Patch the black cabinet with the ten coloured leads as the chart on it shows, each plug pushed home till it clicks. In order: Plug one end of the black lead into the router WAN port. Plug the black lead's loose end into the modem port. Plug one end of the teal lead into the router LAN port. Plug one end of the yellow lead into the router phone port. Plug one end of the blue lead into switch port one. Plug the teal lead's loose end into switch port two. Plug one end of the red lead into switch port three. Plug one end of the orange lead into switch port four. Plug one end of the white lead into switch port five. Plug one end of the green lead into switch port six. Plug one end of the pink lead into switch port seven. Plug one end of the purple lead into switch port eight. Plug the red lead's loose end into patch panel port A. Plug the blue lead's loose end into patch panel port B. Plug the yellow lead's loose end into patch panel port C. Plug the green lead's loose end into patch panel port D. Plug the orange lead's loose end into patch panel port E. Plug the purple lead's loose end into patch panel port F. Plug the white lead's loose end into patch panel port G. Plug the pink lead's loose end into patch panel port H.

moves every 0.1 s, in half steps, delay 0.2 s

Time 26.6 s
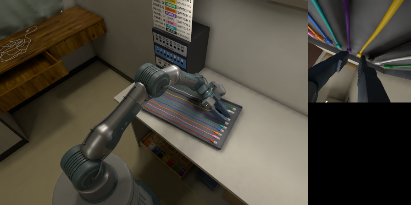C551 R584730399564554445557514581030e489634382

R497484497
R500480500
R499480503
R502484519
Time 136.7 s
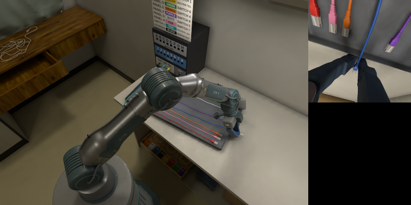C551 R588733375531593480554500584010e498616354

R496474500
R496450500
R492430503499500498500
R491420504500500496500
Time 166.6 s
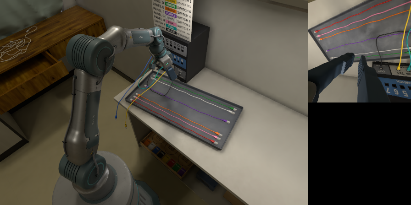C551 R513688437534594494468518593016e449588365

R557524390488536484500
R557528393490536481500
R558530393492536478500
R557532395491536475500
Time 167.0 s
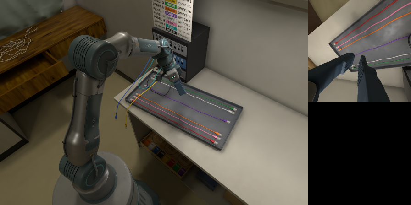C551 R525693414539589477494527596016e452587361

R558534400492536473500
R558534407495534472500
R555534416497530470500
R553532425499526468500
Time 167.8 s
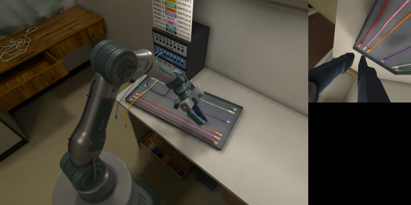C551 R548708378555569453547522586016e465593361

R537540464511512472500
R534542469511510473500
R531542473513506474500
R526538478513504477500
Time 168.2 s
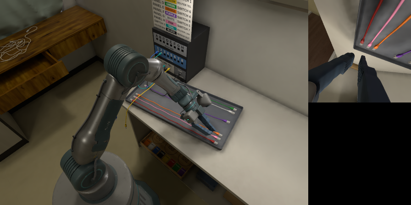C551 R557716369563560450559506581016e473599363

R516524485509504485500
hold
R499498499501500499500
hold
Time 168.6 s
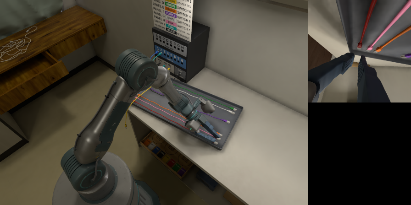C551 R561723365569554452561492579016e479605365

hold
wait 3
R499498501
hold
hold
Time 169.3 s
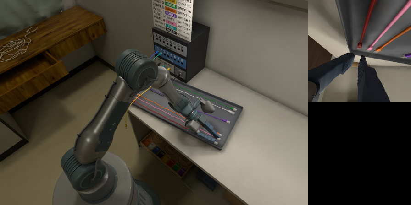C551 R561723365569554452561491579016e479605365

hold
R500502514489498506510
R502506530479496513500
R503510538477496516500
R502510536479498516500
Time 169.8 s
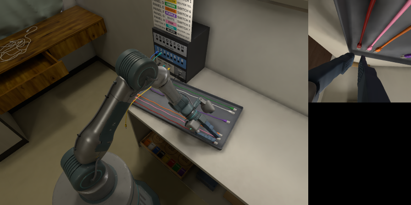C551 R561723366569554451561494579016e480606366

R500512523486498511500
R498514510494498506500
R500512500
R500510500
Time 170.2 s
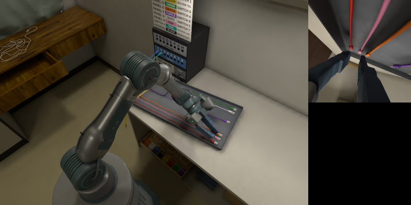C551 R562726374564554445559513580026e481612372

R503506507
R507500515
R510498517
R512498517502502499500
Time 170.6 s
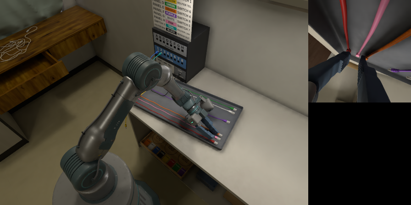C551 R562729375564554445558514580026e482615374

R512498517
R514496516
R514496511500498500500
R518498505
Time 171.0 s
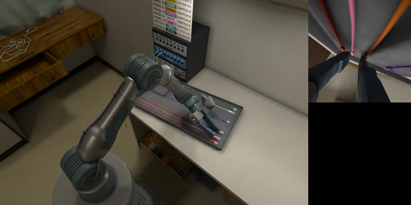C551 R565729378563554444559513580026e483617375

R520498495
R519498489500500500500
R512492488
R503486492
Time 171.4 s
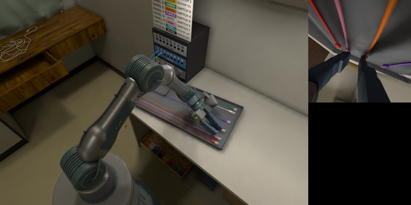C551 R569729380564554445558513580026e484618375

R498480496
R494480496500500500540
R483486481500500500540
R472494462500500500540
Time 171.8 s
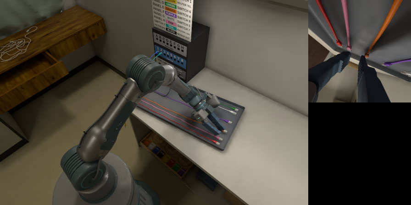C551 R571727378563554445558514580026e484617374

R466498454498500501534
R466500454
R471504465500502500500
R480510474502502499500
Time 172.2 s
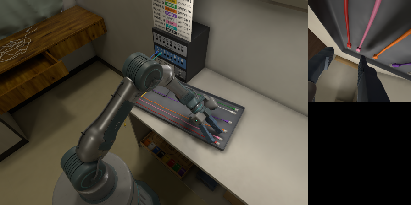C551 R566726372563554445558514580066e483612371

R490514487
R496514495
R503508505
R505502511
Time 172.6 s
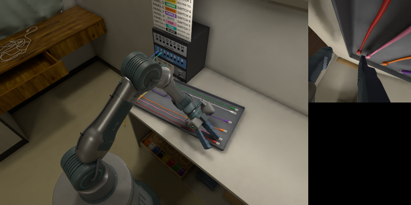C551 R562728366563554444559513580069e482611369

R509498514
R509498514
R509496514
R508496512
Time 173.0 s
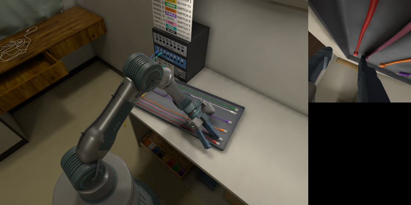C551 R563729368563554444559514580069e483613371

R505490506
R500484500
R497478497
R496480495500500500468
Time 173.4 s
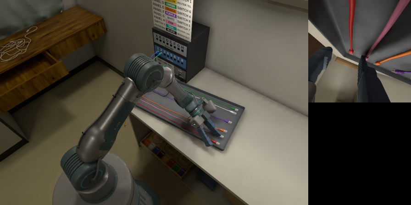C551 R565729371563554444559514580069e484614371

R485486483
R474494468500502500500
R466498460500504500500
R467502462
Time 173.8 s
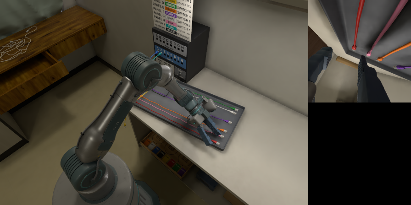C551 R563725369563554444559514580069e482611370

R475508472500504500500
R485510483
R494514492
R496512497
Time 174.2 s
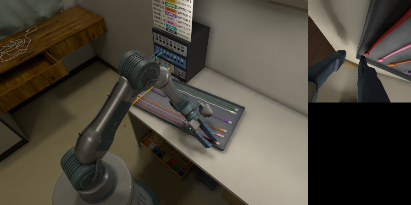C551 R557726362562554443560513579037e481608368

R502508504
R507500510
R509498513
R509498513
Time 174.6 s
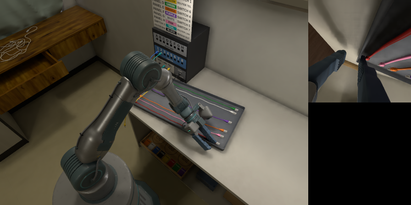C551 R557729362561554443561514578037e482610369

R508498512
R508496512
R504490507
R500484500
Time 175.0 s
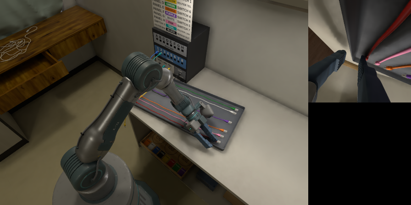C551 R559729364561554442561514578037e483611370

R498478496
R499478498501498497478
R505482506509496491500
R513486513515492486500
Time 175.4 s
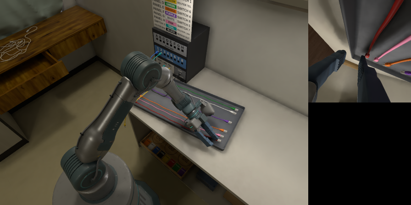C551 R560727365561554443561514578037e482610369

R512490509512494489500
hold
hold
hold
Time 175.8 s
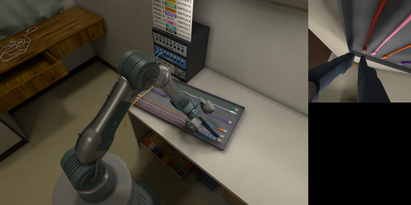C551 R562724367567554449559503581015e480607367

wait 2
R504494507513496494500
R513490513521492488500
R510490507516494491500
R504494502506498495500
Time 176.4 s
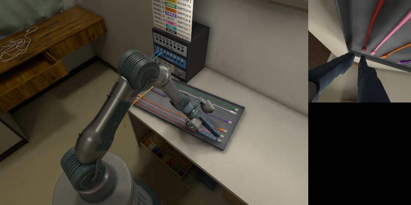C551 R563724368569554452558500582015e480607367

hold
hold
hold
R512502513490494507515
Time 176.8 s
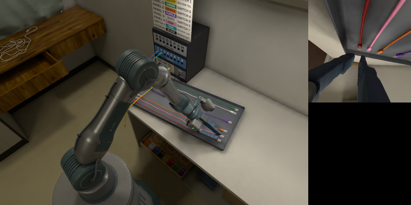C551 R564723369573554457555491583015e480605365

R527506527478488512500
R533508532476488514500
R528510530478488514500
R519512520485492510500
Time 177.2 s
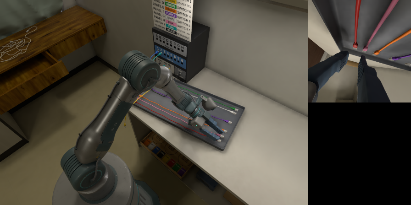C551 R568724373572554456551503586030e481608367

R508514510491496505500
R503514503
R501512502
R502506506
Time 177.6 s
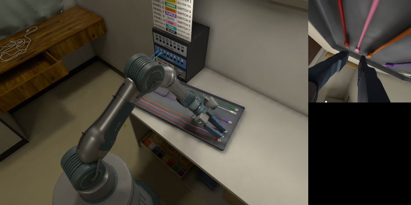C551 R572728376570554454546515587030e484613370

R503500512
R502490508
R501484502
R499478498
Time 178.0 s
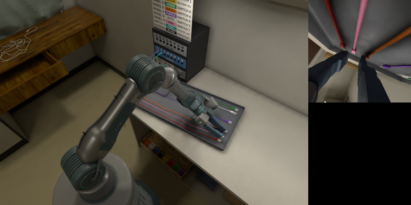C551 R573729378570554454546514587030e485615371

R496480495500500500539
R485486483
R475494470
R471500462
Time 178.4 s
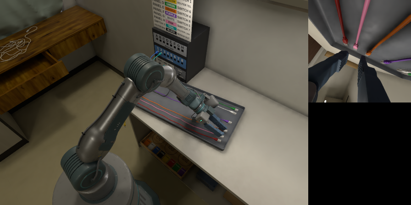C551 R573725377570554454546514587038e484613370

R473502464
R480506474
R490512486501500498500
R496514495
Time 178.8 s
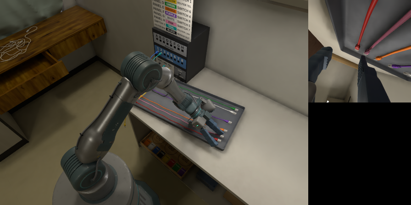C551 R567726370571554454546514588069e482609368

R498512499500500500500
R502506506
R505498509
R502490508
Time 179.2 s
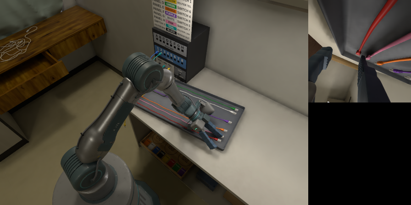C551 R566729369571554454546514588069e483611368

R498484501
R498478499
R496478495500502500467
R484488480500506500500
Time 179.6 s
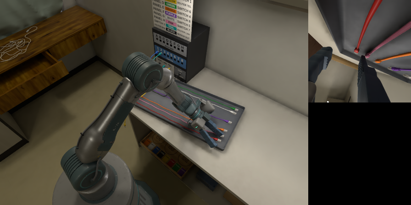C551 R567727371571554454546514588069e483611368

R471498465500510500500
R470504465500510500500
R479510475500510500500
R489516487
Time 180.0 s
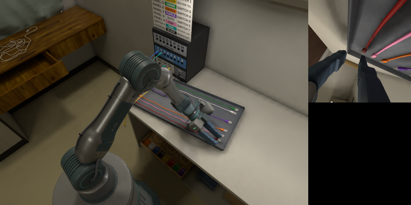C551 R563726366569554451550514585036e482608367

R497516497
R501506504
R503498507500498500500
R501490504
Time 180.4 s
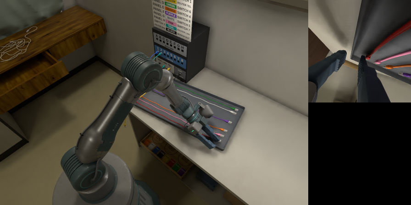C551 R562729364567554449553514584036e483610367

R498484501
R497480499
R500480500502500499479
R507482508510500492500
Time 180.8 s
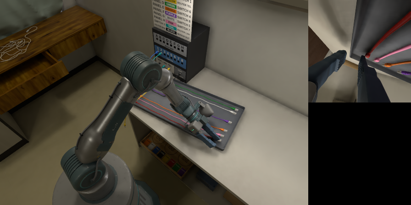C551 R562727365567554449552514584036e482609367

R514484514518498487500
R519486518524498485500
R518488518524498485500
R510492513517498489500
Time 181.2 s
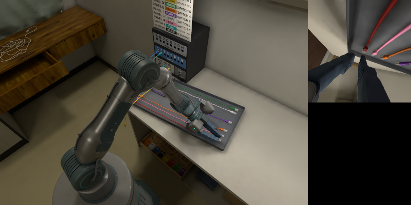C551 R564724367571554455552503585015e481606366

hold
R500496500
hold
hold
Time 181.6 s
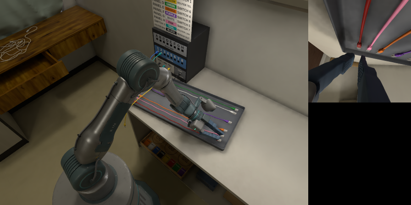C551 R567723369574554461551491585015e480605364

R497498500
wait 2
R499512496504502499500
R499526493507502497500
R500528494
R499518499501502499500
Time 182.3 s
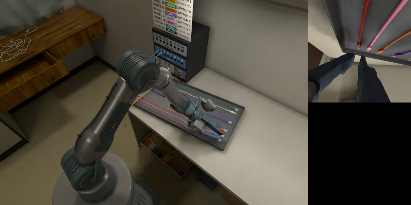C551 R567724369574554461552490585015e481606364

R497514500
R497512500501500499500
R497506497507500496500
R497500497512500492500
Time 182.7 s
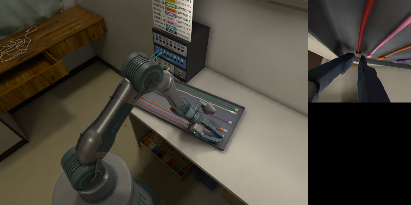C551 R567729368575554461553488584015e483609366

R497500497508500494500
hold
hold
R498500496501500499494
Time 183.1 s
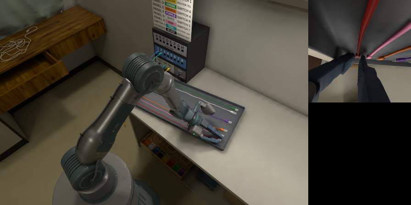C551 R567730368577553464552481583015e484609366

hold
hold
R498500499
R498498499
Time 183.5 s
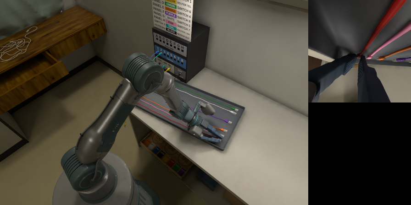C551 R567730368577553464552481583010e484609365

R498492499499500502497
R498484499
R498472499
R499468499
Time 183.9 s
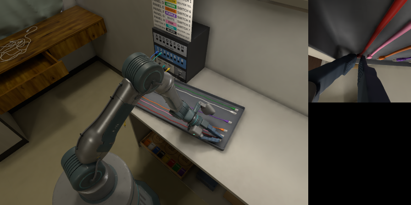C551 R567730368577554464552481583009e484609365

R499478499
R499490499
hold
hold
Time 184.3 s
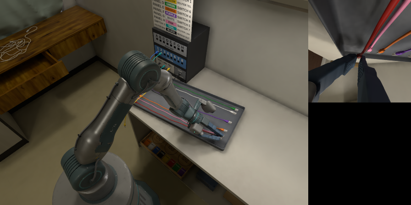C551 R567725368576554464552481583009e481605363

R520488486
R542480471
R557484460500502500500
R558492458500504500500
R553500464
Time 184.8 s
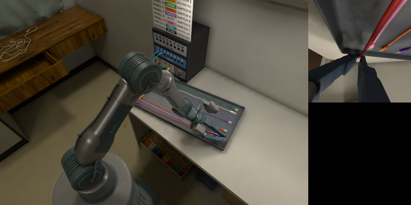C551 R571723365576554464552481583009e483605361

R545500470501502498500
R530506481
R516512487501500498509
hold
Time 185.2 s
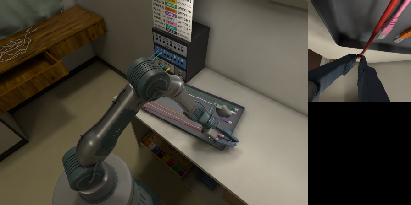C551 R583723357576554463554481582009e489607356

R500500497
hold
R497498500499500502500
R494500501497504510500
